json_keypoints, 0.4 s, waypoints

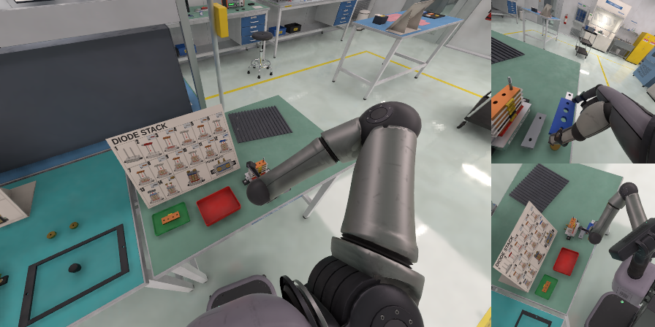R 410 -234 114, 47 -4 -88, -7 -100 1, 47, tips 13 -2 105, 13 78 107, 6 37 53, -9 36 47. Base. Head -18 52. Camera 121 -26 673, 59 -19 -79, -31 -95 0
{"arm": {"points": [353.8, -229.1, 219.7, 412.5, -200.6, 113.6, 407.7, -267.5, 114.1], "thumb": [13.2, -2.1, 105.0], "index": [12.6, 78.0, 106.9], "middle": [5.6, 37.2, 53.1], "ring": [-8.8, 35.7, 47.3]}, "base": [0.0, 0.0, 0.000], "head": [-0.315, 0.908]}

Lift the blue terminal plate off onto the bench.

{"arm": {"points": [350.4, -228.8, 135.1, 408.0, -207.9, 28.6, 404.1, -260.1, 29.2], "thumb": [13.8, 16.3, 106.1], "index": [13.2, 64.1, 108.5], "middle": [5.7, 37.3, 53.1], "ring": [-8.7, 35.7, 47.2]}, "base": [-0.1, 0.0, 0.000], "head": [-0.314, 0.905]}
